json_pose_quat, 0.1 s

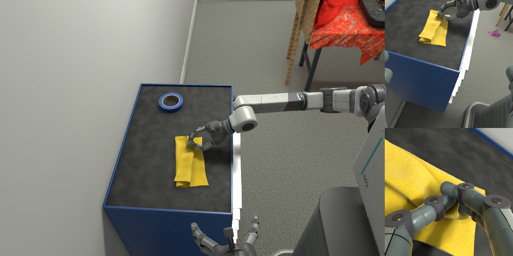R 602 -340 999, 87 15 -47, 38 -81 44, 0, tips 0 -1 142, 12 -1 144, -12 15 146. L 468 95 1227, 18 -85 -50, -97 -23 6, 126, tips 0 75 145, 12 -74 147, -12 -74 147. Camera 481 412 1935, 10 -66 -74, -99 -9 -5
{"right": {"position": [0.602, -0.340, 0.999], "rotation": [0.090, 0.806, 0.293, 0.507], "gripper": 0.000, "thumb": [0.000, -0.001, 0.142], "index": [0.012, -0.001, 0.144], "middle": [-0.012, 0.015, 0.146]}, "left": {"position": [0.468, 0.095, 1.227], "rotation": [0.329, 0.689, -0.524, 0.377], "gripper": 0.126, "thumb": [0.000, 0.075, 0.145], "index": [0.012, -0.074, 0.147], "middle": [-0.012, -0.074, 0.147]}}

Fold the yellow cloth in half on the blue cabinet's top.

{"right": {"position": [0.601, -0.340, 1.000], "gripper": 0.076, "thumb": [0.000, -0.052, 0.145], "index": [0.012, 0.044, 0.148], "middle": [-0.012, 0.051, 0.147]}, "left": {"rotation": [0.329, 0.689, -0.524, 0.378]}}
